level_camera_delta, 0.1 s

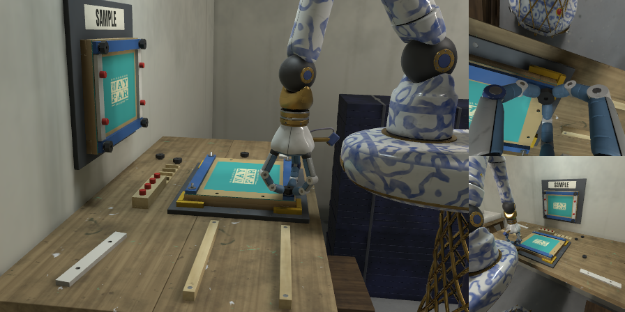R 127 333 925, 0 100 0, -32 0 -95, 23, tips 0 -20 133, 16 9 133, -17 11 133. Base. Camera 384, 1 27 96, 100 -3 0

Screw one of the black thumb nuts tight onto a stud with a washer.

R499500500500541500483t500511493i485492489m516490488 B500500500
